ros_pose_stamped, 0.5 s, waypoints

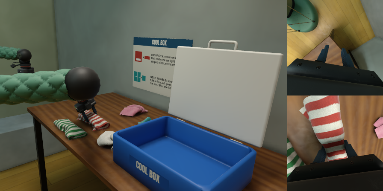R 663 -310 37, 38 -6 -92, 91 -15 38, 53. L 546 262 158, 0 0 -100, 86 50 0, 41. Camera -76 -1317 525, 74 61 -27, 64 -77 3
right_pose: {position: {x: 0.6631, y: -0.3101, z: 0.0373}, orientation: {x: 0.747, y: 0.636, z: 0.126, w: 0.147}}
right_gripper: {position: 0.0530}
left_pose: {position: {x: 0.5457, y: 0.2621, z: 0.1581}, orientation: {x: -0.499, y: -0.867, z: -0.001, w: 0.003}}
left_gripper: {position: 0.0405}

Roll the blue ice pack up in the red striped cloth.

right_pose: {position: {x: 0.6181, y: -0.3023, z: 0.0250}, orientation: {x: 0.762, y: 0.648, z: 0.003, w: 0.000}}
right_gripper: {position: 0.0431}
left_pose: {position: {x: 0.5457, y: 0.2624, z: 0.1580}, orientation: {x: -0.499, y: -0.867, z: -0.001, w: 0.003}}
